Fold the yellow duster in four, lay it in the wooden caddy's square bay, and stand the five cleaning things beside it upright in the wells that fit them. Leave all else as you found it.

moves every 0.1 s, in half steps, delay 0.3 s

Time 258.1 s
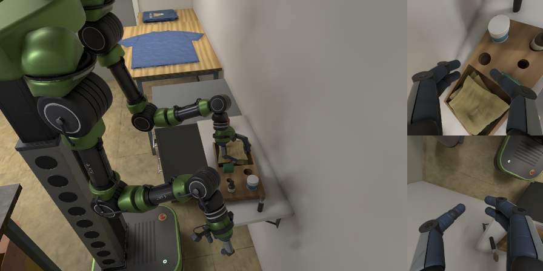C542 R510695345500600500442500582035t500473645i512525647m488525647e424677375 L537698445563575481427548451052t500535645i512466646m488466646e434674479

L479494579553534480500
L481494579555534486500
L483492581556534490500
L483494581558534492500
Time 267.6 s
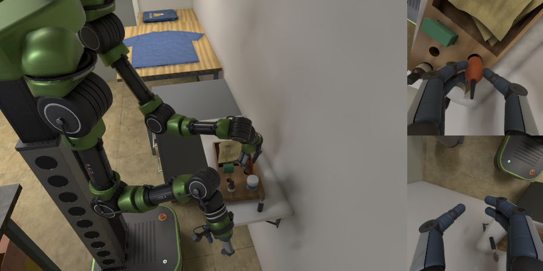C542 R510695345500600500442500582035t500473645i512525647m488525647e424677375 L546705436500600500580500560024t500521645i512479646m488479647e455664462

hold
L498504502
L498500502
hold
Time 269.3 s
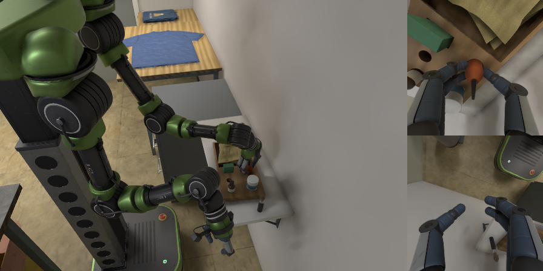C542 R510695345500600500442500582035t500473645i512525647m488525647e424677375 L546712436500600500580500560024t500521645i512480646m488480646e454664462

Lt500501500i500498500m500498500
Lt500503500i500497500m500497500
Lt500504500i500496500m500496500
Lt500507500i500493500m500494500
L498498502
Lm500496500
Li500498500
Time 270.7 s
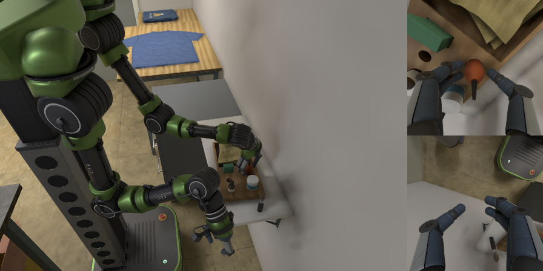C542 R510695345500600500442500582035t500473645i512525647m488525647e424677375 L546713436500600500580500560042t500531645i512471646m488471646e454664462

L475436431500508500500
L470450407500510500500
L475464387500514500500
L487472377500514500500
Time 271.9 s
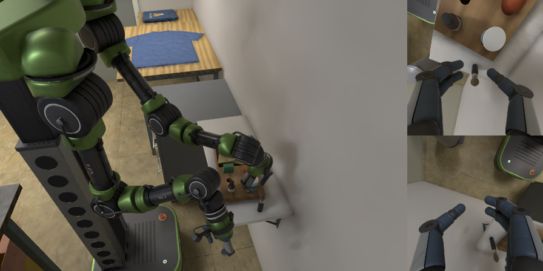C542 R510695345500600500442500582035t500473645i512525647m488525647e424677375 L548697399500600501588500548042t500531645i512471646m488471646e464649442

hold
L498498502
hold
hold
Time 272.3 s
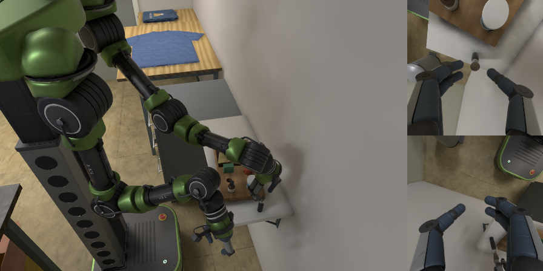C542 R510695345500600500442500582035t500473645i512525647m488525647e424677375 L553696393499600501589500545042t500531645i512471646m488471646e469641437

hold
L496508502t500495500i500504500m500504500
L494522504498498500500
L494544504t500495500i500504500m500504500
L496562502t500496500i500504500m500504500
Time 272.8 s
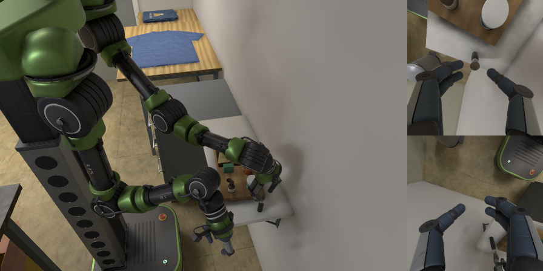C542 R510695345500600500442500582035t500473645i512525647m488525647e424677375 L553696392500600500589500545042t500530645i512471646m488471646e469642438

L498570502t500498500i500501500m500501500
L498566502t500495498i500504499m500504499
L498554502t500499500i500501500m500501500
L498540502t500496499i500502500m500503500
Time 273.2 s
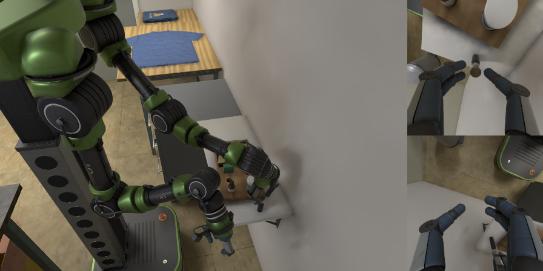C542 R510695345500600500442500582035t500473645i512525647m488525647e424677375 L552704393500600500589500546031t500524645i512476646m488476646e468642438

L498524502t500501501i500500501m500500501
Lt500497500i500503500m500503500
Lt500502501i500500501m500500501
hold
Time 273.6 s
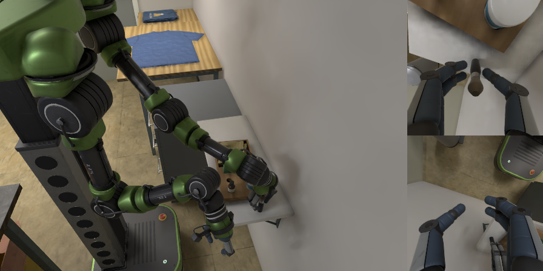C542 R510695345500600500442500582035t500473645i512525647m488525647e424677375 L552713393500600500589500546026t500521645i512478646m488478646e469641437

Li500499500m500499500
hold
Lt500495500i500506500m500506500
Li500505500m500505500
Lt500495500i500505500m500505500
Lt500495500i500506500m500506500
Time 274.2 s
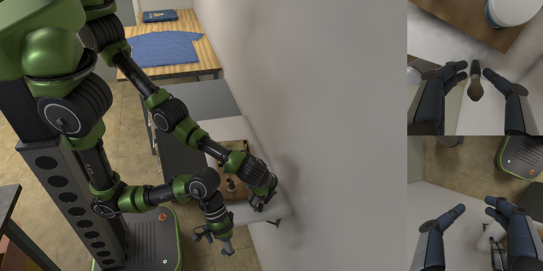C542 R510695345500600500442500582035t500473645i512525647m488525647e424677375 L552714393500600500589500546027t500523646i512478647m488478647e470640437

Lt500495500i500505500m500505500
Lt500495500i500505500m500506500
Lt500499499i500501499m500502499
Lt500494497i500505498m500506497
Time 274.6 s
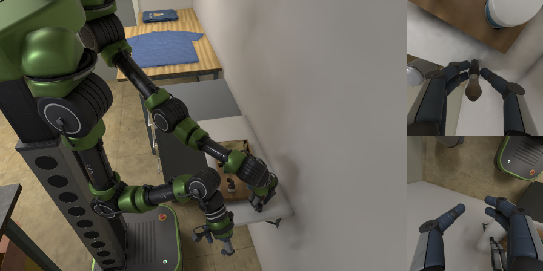C542 R510695345500600500442500582035t500473645i512525647m488525647e424677375 L552714393500600500589500546016t500517646i512484647m488484647e470640437

Lt500488494i500509496m500510495
Lt500484493i500511496m500513495
hold
hold
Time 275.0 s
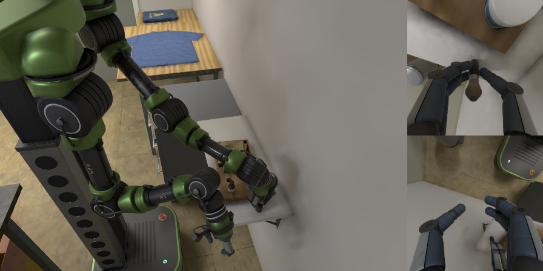C542 R510695345500600500442500582035t500473645i512525647m488525647e424677375 L552714393500600500589500546012t500516646i512487647m488486647e470640437

L496484502i500510496
L496468502t500487495
L490440510
L479422523
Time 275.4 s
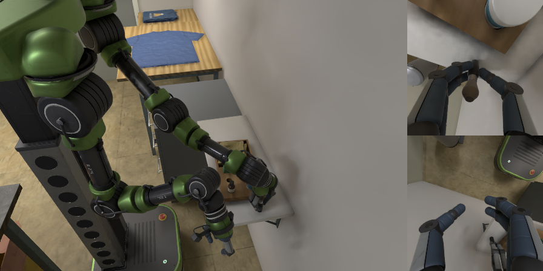C542 R510695345500600500442500582035t500473645i512525647m488525647e424677375 L552714393500600500589500546010t500514644i512488646m488486647e470640437

L458422548
L439436574
L422456591
L414470601
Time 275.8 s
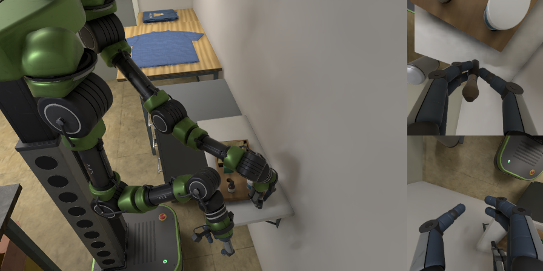C542 R510695345500600500442500582035t500473645i512525647m488525647e424677375 L551707394500600499589500546010t500514645i512488646m488486647e467644439

L410480604502502502500
L412488602
L420508593
L433530579502500500500
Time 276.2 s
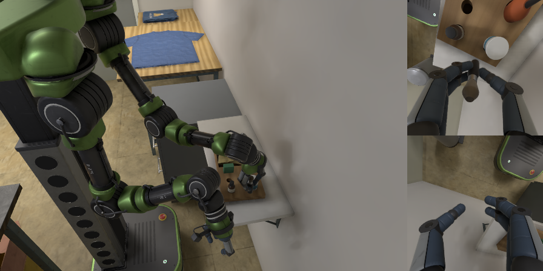C542 R510695345500600500442500582035t500473645i512525647m488525647e424677375 L541698406501600499589500546010t500514645i512488646m488486647e457658449

L452544554
L473544531
L487532513
hold
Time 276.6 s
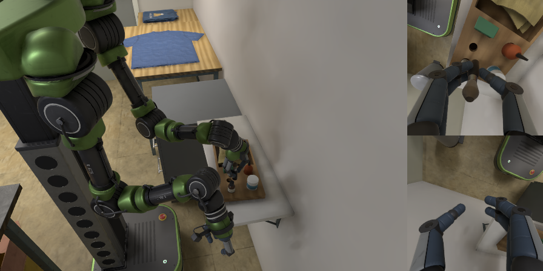C542 R510695345500600500442500582035t500473645i512525647m488525647e424677375 L530697419500600500589500545010t500514645i512488646m488486647e444668460

hold
hold
hold
L498498502
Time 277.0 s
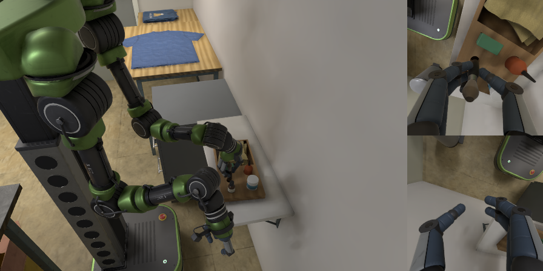C542 R510695345500600500442500582035t500473645i512525647m488525647e424677375 L525704424500600500589500545010t500514645i512488646m488486647e440670463

hold
hold
Lm500514495
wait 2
L500502502496500504500
L500506504494500506500
L502512506492500508500
L502514506494500506500
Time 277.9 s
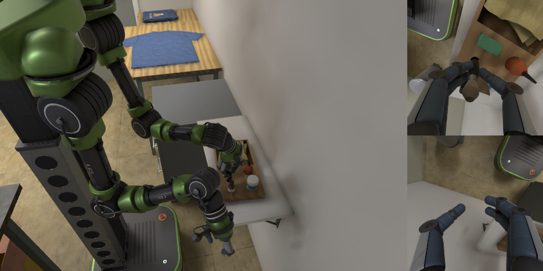C542 R510695345500600500442500582035t500473645i512525647m488525647e424677375 L525704424500600500589500545010t500514645i512488646m488486647e440670463

L500518504494500504500
L500518502
L498514502
hold
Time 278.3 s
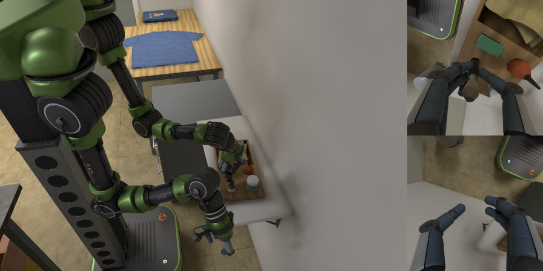C542 R510695345500600500442500582035t500473645i512525647m488525647e424677375 L525706425496600497589505545010t500514645i512488646m488486647e441670464

hold
hold
hold
L498508500
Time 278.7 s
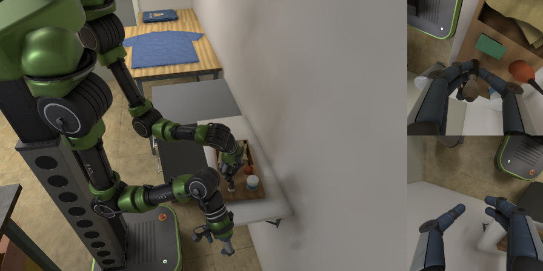C542 R510695345500600500442500582035t500473645i512525647m488525647e424677375 L526708425496600495589506545010t500514645i512488646m488486647e441670464

L498516500
L498524500
L498522502500500500500
L498516502
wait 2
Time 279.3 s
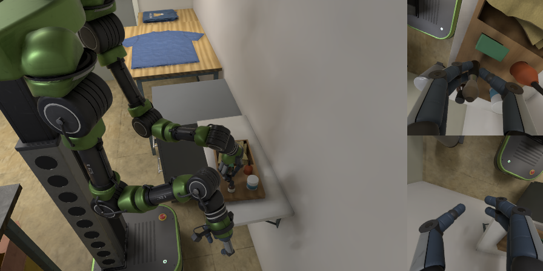C542 R510695345500600500442500582035t500473645i512525647m488525647e424677375 L526711425496600495589506545010t500514645i512488646m488486647e440670464

hold
Lt500494498i500505498m500507497
Lt500501500i500500501m500501500
Lt500502500i500498500m500499500
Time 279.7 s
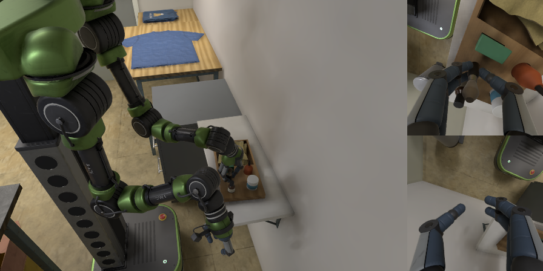C542 R510695345500600500442500582035t500473645i512525647m488525647e424677375 L526712425496600495589506545010t500514645i512488646m488486647e440670465

Lt500503500i500497500m500497500
Lt500503500i500496500m500496500
Lt500506500i500492500m500493500
hold
Lm500497500
hold
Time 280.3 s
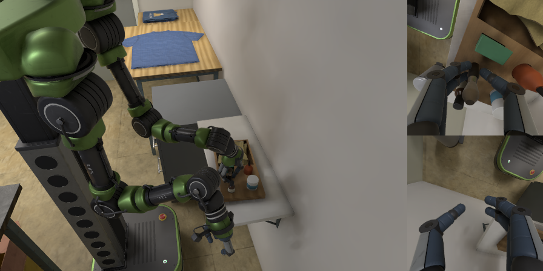C542 R510695345500600500442500582035t500473645i512525647m488525647e424677375 L526713425496600495589506545016t500517645i512485646m488483647e440671465

hold
hold
hold
L498486500
L498470500
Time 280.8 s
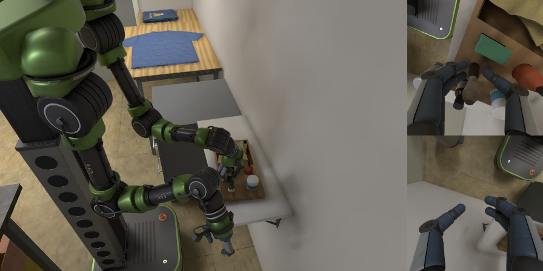C542 R510695345500600500442500582035t500473645i512525647m488525647e424677375 L525713425496600495589506545027t500522645i512478646m488478647e440671465

L498442500
L494422504
L475412513
L451416526
L430432537
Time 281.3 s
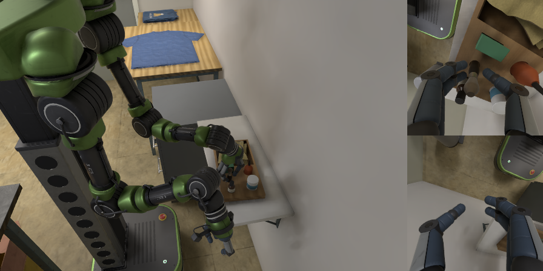C542 R510695345500600500442500582035t500473645i512525647m488525647e424677375 L525709425496600495589506545027t500522645i512478646m488478647e440670464

L420448543
L428466537
L445476528
L467488517
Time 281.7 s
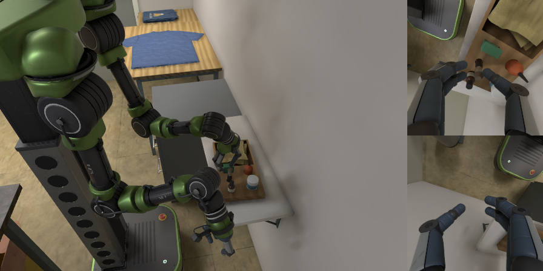C542 R510695345500600500442500582035t500473645i512525647m488525647e424677375 L520696428496600495589506545027t500522645i512478646m488478647e438671465

hold
L494498504
hold
hold
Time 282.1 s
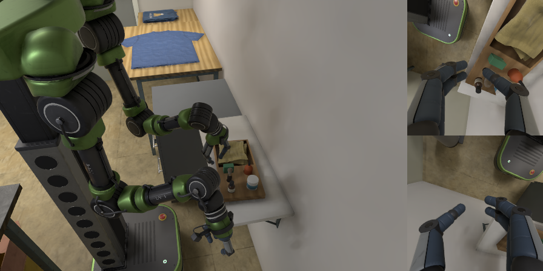C542 R510695345500600500442500582035t500473645i512525647m488525647e424677375 L510691433496600495589506545027t500522645i512478646m488478647e432674469

hold
hold
hold
hold
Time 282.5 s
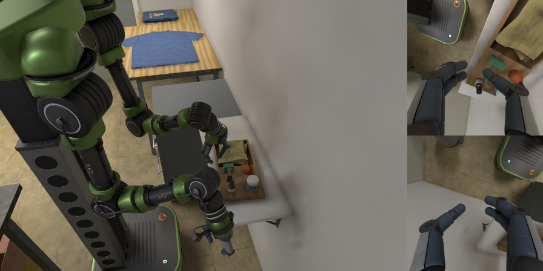C542 R510695345500600500442500582035t500473645i512525647m488525647e424677375 L510691433496600495589506545027t500522645i512478646m488478647e432674469

hold
hold
hold
hold
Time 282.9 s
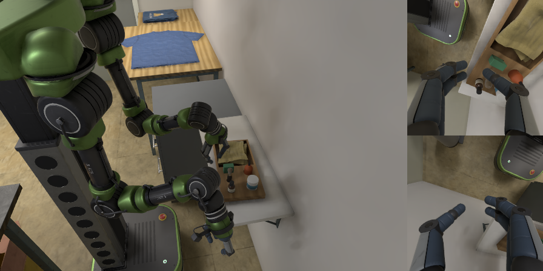C542 R510695345500600500442500582035t500473645i512525647m488525647e424677375 L510691433496600495589506545027t500522645i512478646m488478647e432674469

done
